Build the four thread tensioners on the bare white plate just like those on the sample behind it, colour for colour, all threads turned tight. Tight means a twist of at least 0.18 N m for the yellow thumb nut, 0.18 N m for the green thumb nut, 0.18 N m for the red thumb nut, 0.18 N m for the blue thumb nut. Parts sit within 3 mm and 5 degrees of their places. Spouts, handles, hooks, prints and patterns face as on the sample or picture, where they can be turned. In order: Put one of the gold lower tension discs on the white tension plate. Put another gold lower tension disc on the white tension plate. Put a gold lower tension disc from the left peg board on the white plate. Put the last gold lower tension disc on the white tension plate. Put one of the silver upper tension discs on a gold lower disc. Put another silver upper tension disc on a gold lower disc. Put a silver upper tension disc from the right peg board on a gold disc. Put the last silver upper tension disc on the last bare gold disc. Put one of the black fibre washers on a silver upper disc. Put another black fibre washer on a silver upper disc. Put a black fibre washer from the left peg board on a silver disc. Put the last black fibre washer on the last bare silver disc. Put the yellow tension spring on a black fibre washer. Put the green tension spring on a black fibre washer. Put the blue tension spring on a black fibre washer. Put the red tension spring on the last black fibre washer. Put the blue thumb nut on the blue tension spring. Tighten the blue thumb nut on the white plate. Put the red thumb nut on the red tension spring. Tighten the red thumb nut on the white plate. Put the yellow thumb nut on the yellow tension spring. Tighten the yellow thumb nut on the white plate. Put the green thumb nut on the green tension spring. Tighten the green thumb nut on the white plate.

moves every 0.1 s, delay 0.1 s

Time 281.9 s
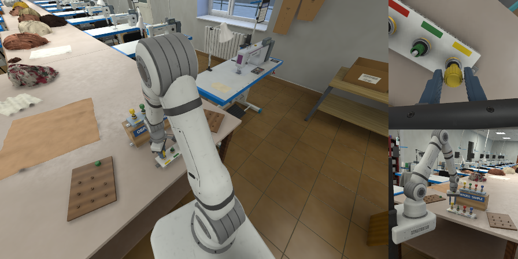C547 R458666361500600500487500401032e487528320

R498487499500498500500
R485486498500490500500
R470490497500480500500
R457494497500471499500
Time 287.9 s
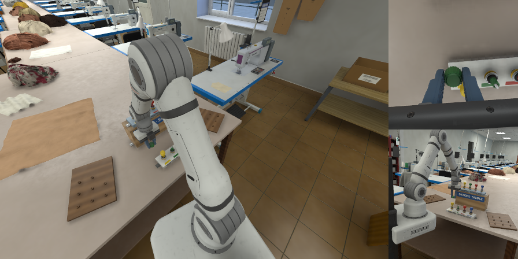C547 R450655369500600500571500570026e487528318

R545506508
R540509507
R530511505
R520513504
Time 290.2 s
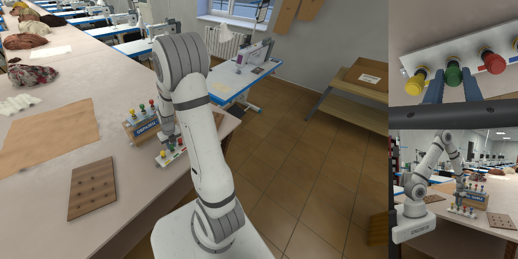C547 R469664372500600500593500536026e493529325

R500502500500556500500
R500502500500557500500
R500502500500557500500
R500502500500557499500
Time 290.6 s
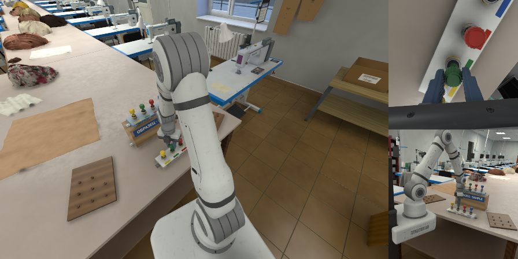C547 R470664372500600500590500456026e493529325

R500502500500556499500
R500502500500556500500
R500502500500557500500
R500502500500557499500
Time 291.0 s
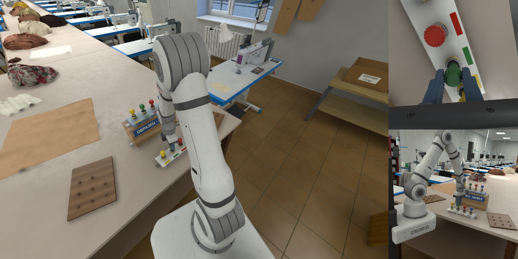C547 R470664372499600500527500404026e493529325

R500502500500556499500
R500502500500556500500
R500502501500552500500
R500502501500545500510
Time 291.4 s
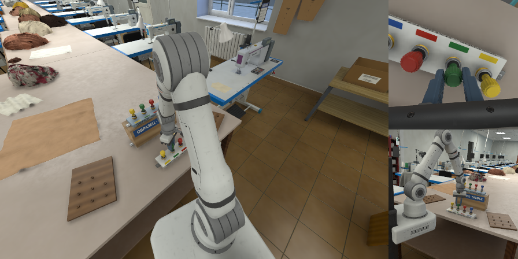C547 R470664372500600500448500415026e493529325

R500502501500527500504
R500502501500510500500
hold
R500499499
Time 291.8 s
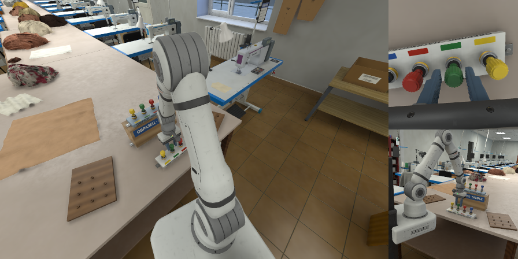C547 R470665372500600500423500436031e493529325

hold
hold
hold
R500500500500476500500
R500500500500451500500
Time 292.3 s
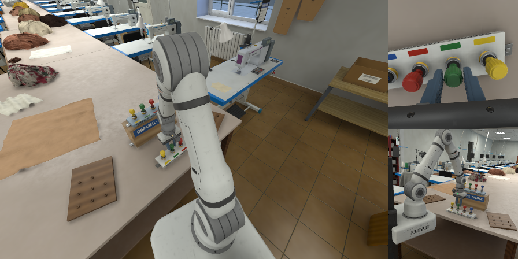C547 R470665372500600500426500433030e493529325

R500500500500441500500
R500500500500440500500
R500500500500440500500
R500499500500441500500
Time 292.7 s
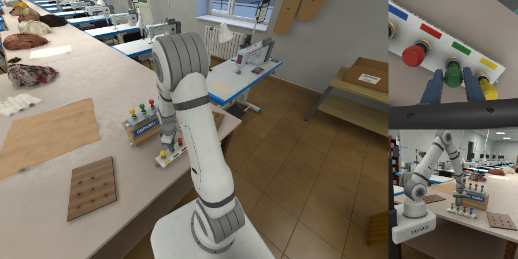C547 R470665372500600500492500400030e493529325

R500499500500441500500
R500500500500440500500
R500500500500440500500
R500500500499441500500
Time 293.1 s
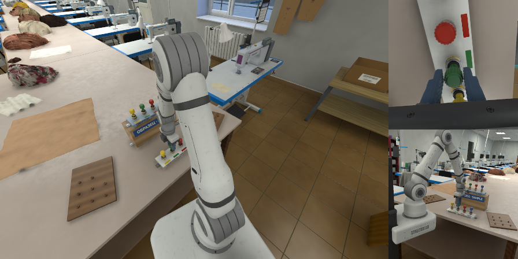C547 R470665372500600500573500431030e493529325

R500500500499441500500
R500500500500441500500
R500500500500440500500
R500500500500440500500
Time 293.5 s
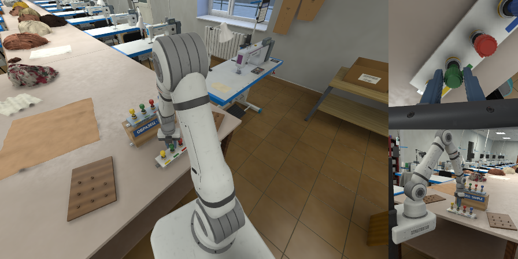C547 R470665372500600500597500524030e493529325

R500500500500441500500
R500499500500441501500
R500499500500440501500
R501500500500440500500
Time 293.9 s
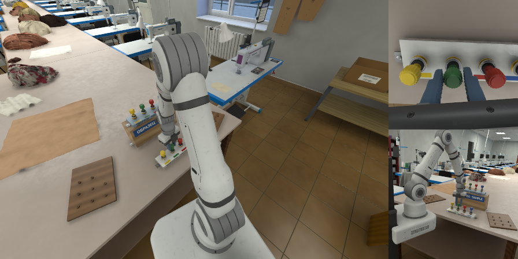C547 R469665372500600500553500585030e493529325

R500500499500440500500
R500500499500441500500
R500500500500441500500
R500500500500440500500
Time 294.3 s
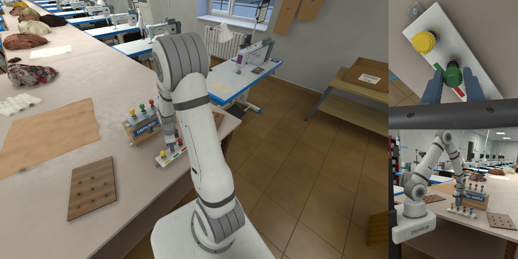C547 R470665372500600500467500594030e493529325

R500500500500440500500
R500500500500441500500
R500500500500441500500
R500500500500444501500
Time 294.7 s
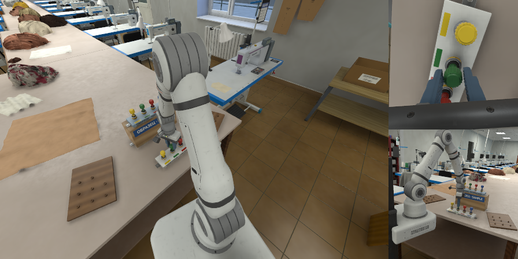C547 R469665372500600500403500523030e493529325

R500499500500462501500
R501499500500482500488
hold
hold
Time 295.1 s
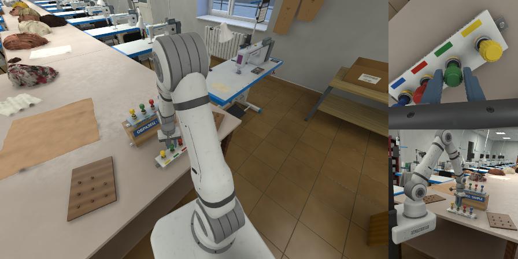C547 R470665372500600500403500476028e493529325

R500500500
hold
hold
R500500500500523500490
R500500500500546500500
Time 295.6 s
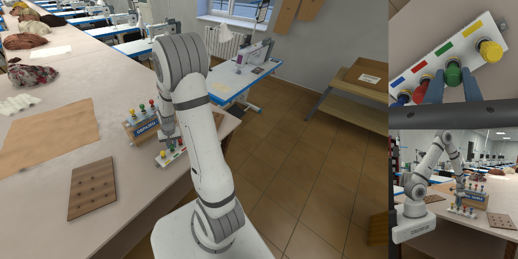C547 R470665372500600500401500489025e493529325

R500500500500555500500
R500500500500556500500
R500500500500556500500
R500500500500556500500
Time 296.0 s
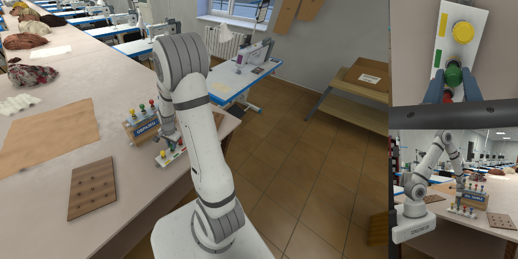C547 R470665372500600500418500557025e493529325

R500500500500556500500
R500500500500556499500
R500500500500556499500
R499500500500556500500
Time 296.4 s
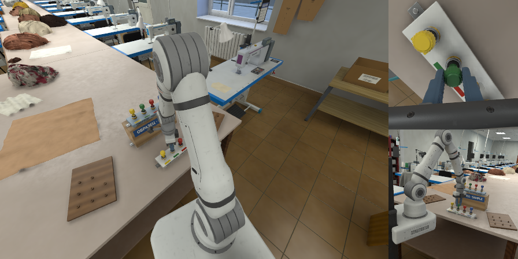C547 R470665372500600500498500600025e493529325

R499500501500556500500
R499500501500556500500
R500500501500556500500
R500500501500556499500
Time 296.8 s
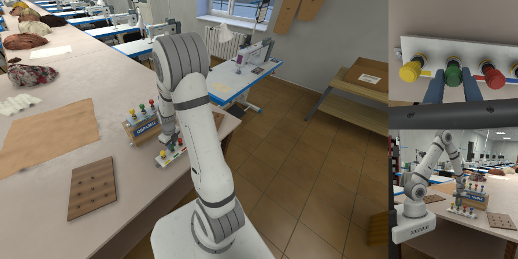C547 R470665372500600500573501568025e493529325

R500500501500556499500
R500501501500555500500
R500501501501555499500
R500501501500556499500
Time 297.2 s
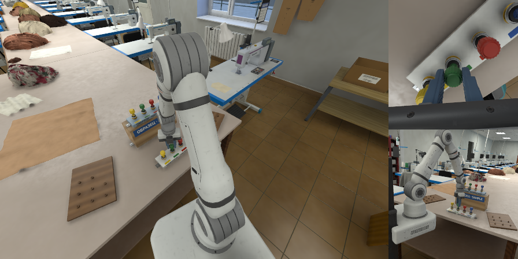C547 R470665372500600500600500492025e493529325

R500501501500556500500
R500501501500556499500
R500501501500556499500
R500501501500556499500
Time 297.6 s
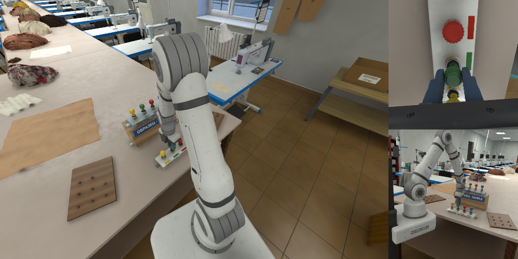C547 R469665372500600500569500427025e493529325

R500501501500556499500
R500501501500556500500
R500501501500556500500
R500501501500556500500
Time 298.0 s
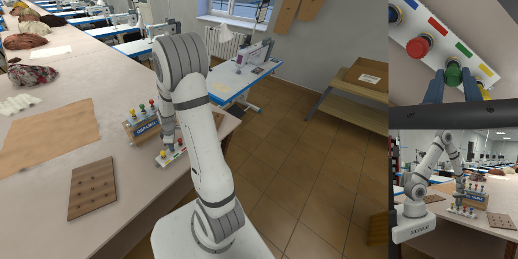C547 R469665372500600500482500402025e493529325

R500501500500556500500
R500501500500551500510
R500501500500532500505
hold
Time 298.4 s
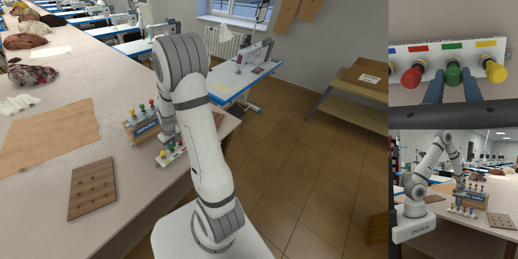C547 R469665372500600500425500434030e493529325

R501500500500502500500
hold
R500499500
hold
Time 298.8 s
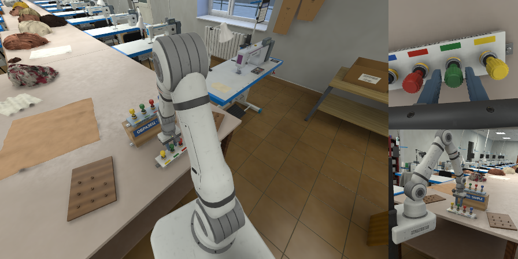C547 R470665372500600500422500437030e493529325

hold
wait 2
R500500500500475500500
R500500500500450500500
R500500500500441500500
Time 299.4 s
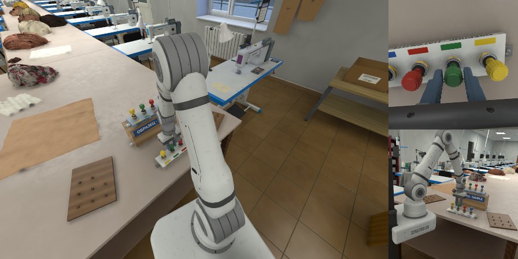C547 R470665372500600500440500420030e493529325

R500500500500441500500
R500500500500441500500
R500500500500440500500
R500500500500440500500
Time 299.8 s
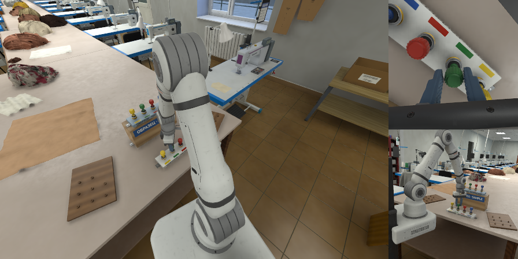C547 R470665372500600500524500403030e493529325

R500500499499440500500
R500500499499440500500
R500500500500441500500
R501499500500441500500
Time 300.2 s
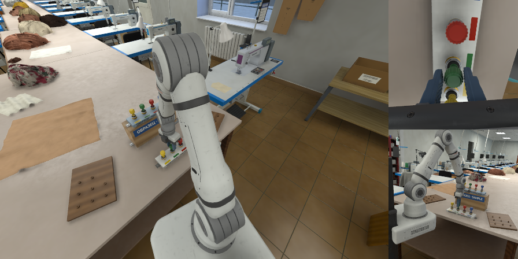C547 R469665372500600500591500459030e493529325

R501499500500440500500
R500500500500440501500
R500500500500441500500
R500500500500441500500
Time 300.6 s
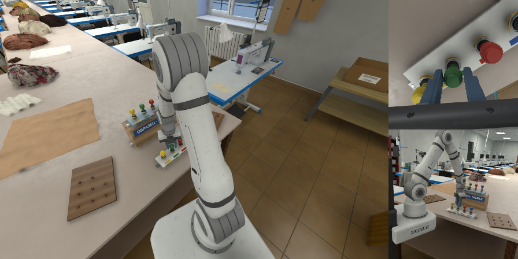C547 R470665372500600500589500545030e493529325

R500500500500440500500
R500500500500440500500
R500500500500440500500
R500500500500440500500
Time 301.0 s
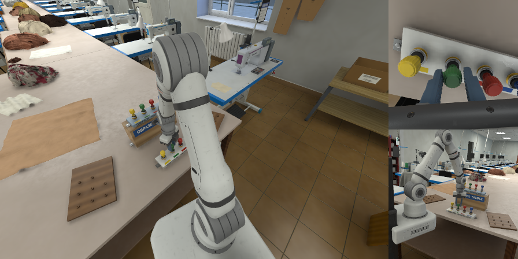C547 R470665372500600500521500598030e493529325

R500500500500441500500
R500499500500441500500
R500499500500440500500
R500500500500440500500
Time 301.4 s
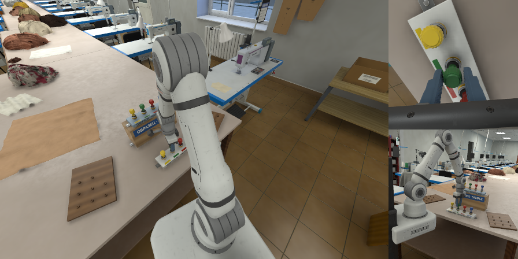C547 R470665372500600500437500578030e493529325

R500500500500441500500
R500500500500441500500
R500500500500444500500
R500500500500462500500
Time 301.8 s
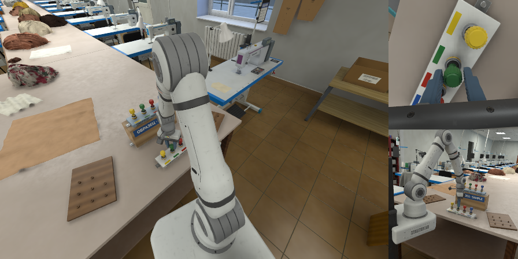C547 R470665372500600500401500512030e493529325

R500500500500482500488
R500499500500494500500
hold
hold
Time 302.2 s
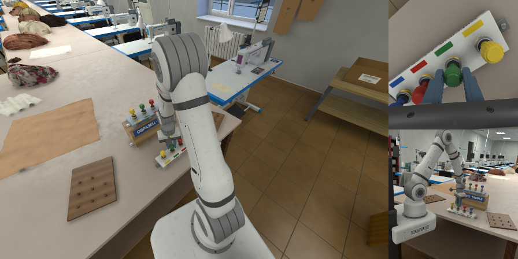C547 R470665372500600500403500475026e493529325

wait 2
R500499499500500501490
R500499499500504501500
R500499499500523500500
R500499499500544500500
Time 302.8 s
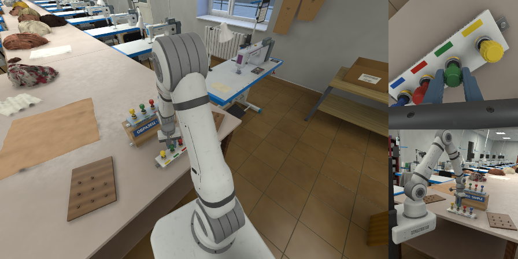C547 R470665372500600500401500489026e493529325

R500500499500554500500
R500500499500556500500
R500500500500556500500
R499500500500556500500
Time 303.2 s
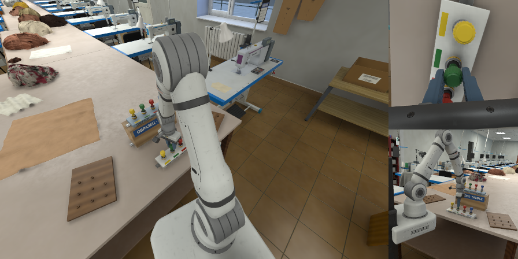C547 R470665372500600500424500565026e493529325

R499500500500556500500
R499500500500556500500
R499500500500556500500
R499500500500556500500
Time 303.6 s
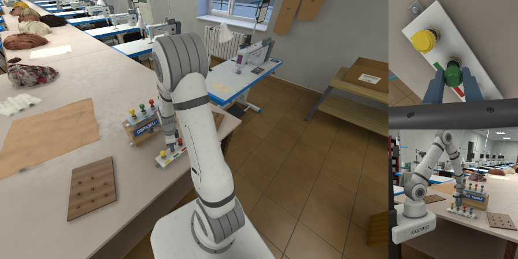C547 R470665372500600500497500600026e493529325

R499500501500556500500
R499500501500556500500
R499500501500556499500
R499500501500556499500
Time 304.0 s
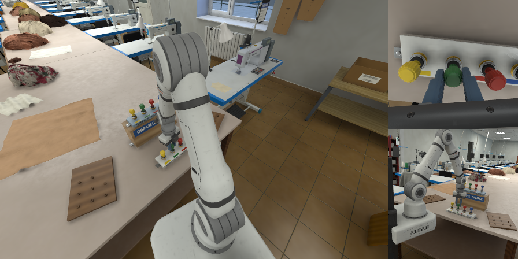C547 R470665372500600500572500569026e493529325

R499500501500556500500
R499500502501556500500
R500500502501556500500
R500500502501556499500
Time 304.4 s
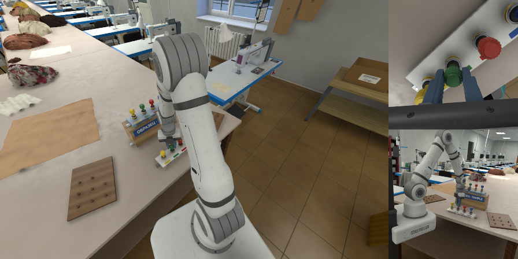C547 R470665372500600500600500493026e493529326

R500500502500556499500
R500500502500556499500
R501500502500556499500
R501500501500556499500
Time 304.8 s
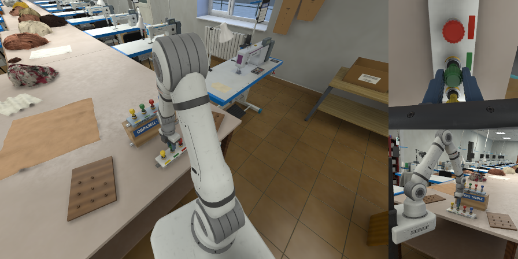C547 R469665372499600500561500421026e493530326

R501500501500556499500
R501500501500556499500
R501500501500556499500
R501500501500556499500
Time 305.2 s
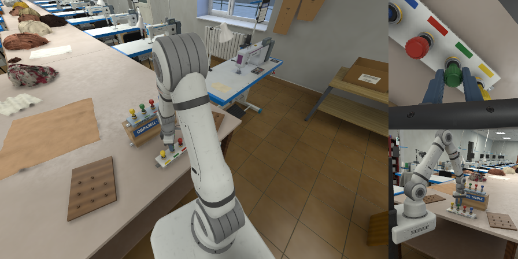C547 R469665372499600500493500400026e493530325

R501500500500555499500
R501500500500551499510
R501500500500532500504
R501500500500512500500
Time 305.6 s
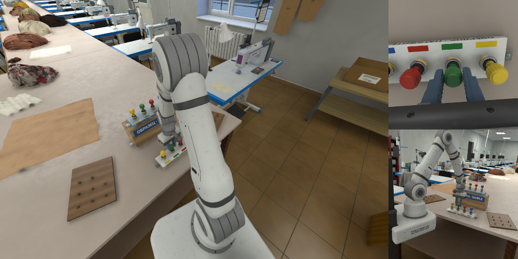C547 R470665372499600500424500435036e493530325

hold
hold
hold
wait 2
R500500500500475500500
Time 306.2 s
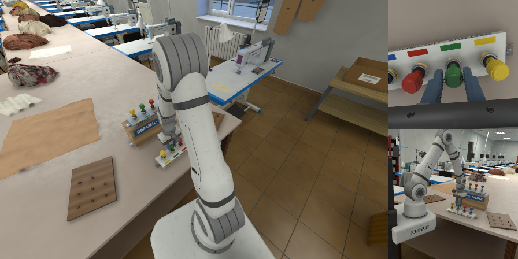C547 R470665372500600500423500436030e493530325

R500500500500450500500
R500499500500441500500
R500499500500441500500
R500500500500441500500
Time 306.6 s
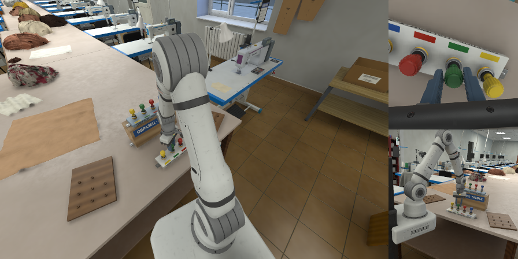C547 R470665372500600500471500404030e493530325

R500500500500441500500
R500500500500440500500
R500500500500440500500
R500500500499441500500
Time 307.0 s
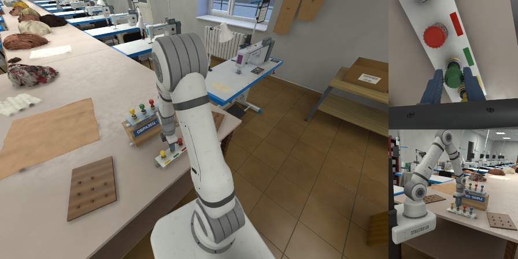C547 R470665372500600500565500424030e493530325

R500500500499441500500
R500500500500441500500
R500500499500440501500
R500499499500440500500
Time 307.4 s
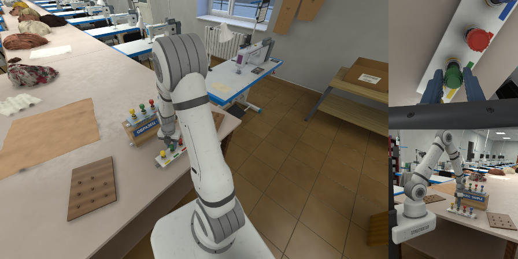C547 R470666372500600500600500502030e493530325

R500499500500441500500
R500500500500441500500
R500500500500441500500
R500500500500440500500
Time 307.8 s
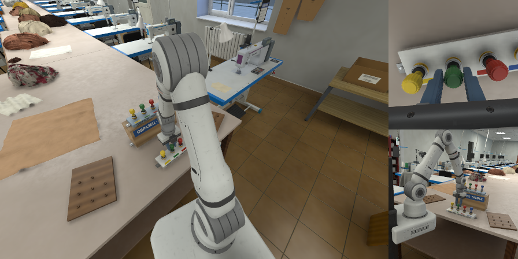C547 R470665372500600500570500572030e493530325

R500500500500440500500
R501500500500441500500
R500500500500441500500
R500499500500440500500
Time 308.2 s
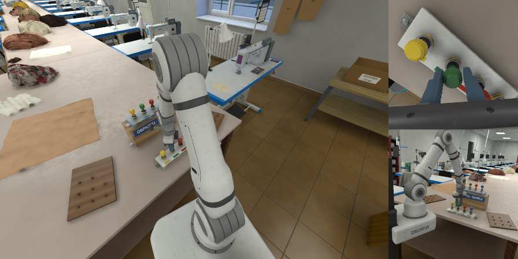C547 R470666372500600500477500597030e493530325

R500499500500440500500
R500500500500441500500
R500500500500441500500
R500500500500440500500
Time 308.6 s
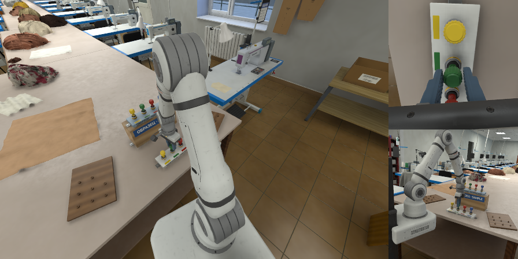C547 R470665372500600500415500553030e493530325

R500500500500444500500
R500500500500463500500
R500500500500482500489
hold
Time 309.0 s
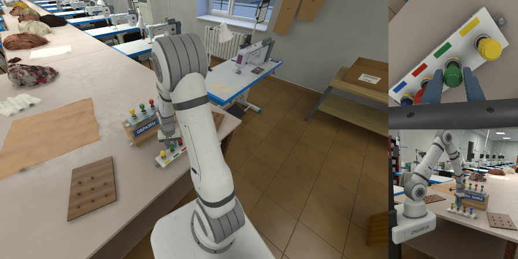C547 R470666372500600500402500481030e493530325

hold
hold
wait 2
R500499500500523500490
R500500500500546500500
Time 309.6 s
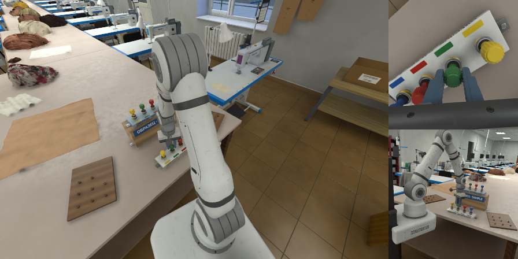C547 R470666372500600500402500479026e493530325

R500500500500555500500
R500500500500555500500
R500500500500556500500
R499500500500556500500
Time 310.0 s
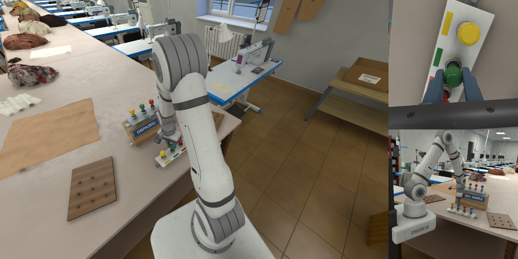C547 R470666372500600500418500557026e493530326

R499500500500556500500
R499500500500556500500
R499500500500556500500
R499500500500556500500
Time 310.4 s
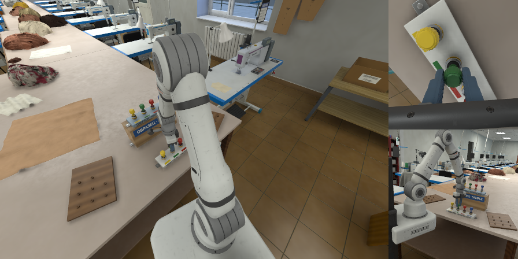C547 R470666372500600500487500599026e493530326

R499500501500556499500
R499500501500556499500
R499500501500556500500
R499500501500556500500
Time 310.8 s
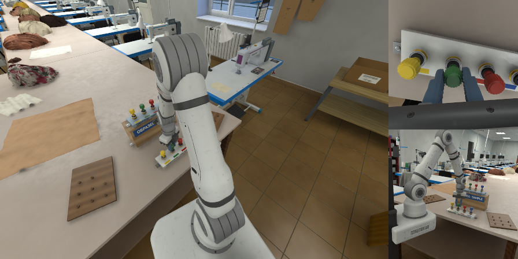C547 R470666372500600500565500576026e493530326

R499500501500556500500
R499500502501556500500
R500500502500556499500
R500500502500556499500
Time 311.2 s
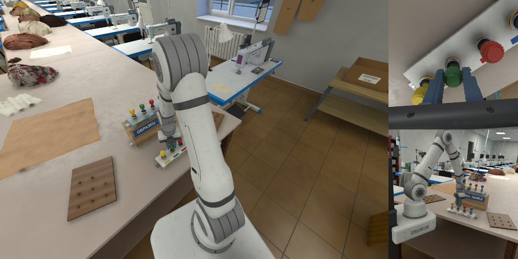C547 R470666372499600500600501502026e493530326

R500500502500555499500
R500500502501555499500
R501500502500556499500
R501500501500556499500
